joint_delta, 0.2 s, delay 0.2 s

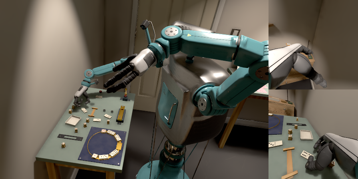R joints 62 44 -66 50 114 -52 -36, 581 -322 35, -17 35 -92, 90 44 0, 19, tips 17 23 106, 17 71 108, 6 44 74. L joints 9 146 31 116 91 -64 147, 493 276 583, 77 -25 -59, -33 -94 -3, 96, tips 15 12 123, 21 -106 124, 4 -106 125. Torso joints 319. Base. Camera 585 785 863, -26 -81 -52, -96 25 9

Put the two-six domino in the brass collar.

R491494502495499509494501t500500500m500500500 B500500500
